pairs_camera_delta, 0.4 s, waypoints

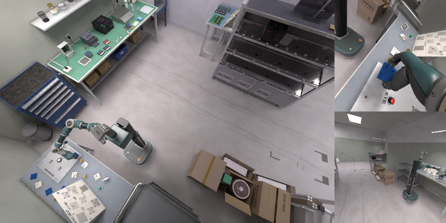R -1079 514 1596, -3 43 90, 86 47 -20, 53, tips 15 11 124, 24 79 125, 6 79 125, -10 42 56, -22 42 50. Base. Camera 2585, 1 -42 -91

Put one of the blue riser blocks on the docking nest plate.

position x=+0 y=+8 z=+18 grip=-15 thumb thumb_x=+0 thumb_y=+15 thumb_z=-2 index index_x=-1 index_y=-8 index_z=-1 middle middle_x=+1 middle_y=-8 middle_z=-2 ring ring_x=+0 ring_y=-1 ring_z=+1 little little_x=+0 little_y=+0 little_z=+0 | base forward=+0 left=+0 turn_left=+0.0
